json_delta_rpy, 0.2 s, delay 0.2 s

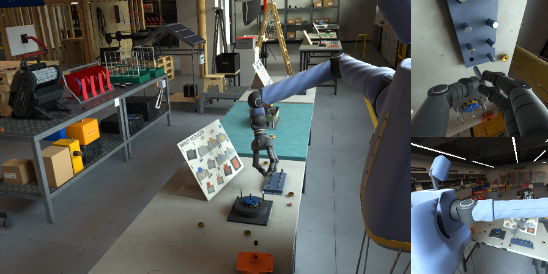R 554 -500 98, -26 46 -85, -93 12 35, 0, tips 0 -12 176, 15 14 179, -15 8 177. Base. Camera 282 1134 871, 31 -89 -33, -95 -31 -5

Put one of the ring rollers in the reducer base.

{"arm": {"position": {"x": -0.3, "y": 7.7, "z": 20.0}, "rotation": {"roll": -0.5, "pitch": -0.4, "yaw": 2.5}}}
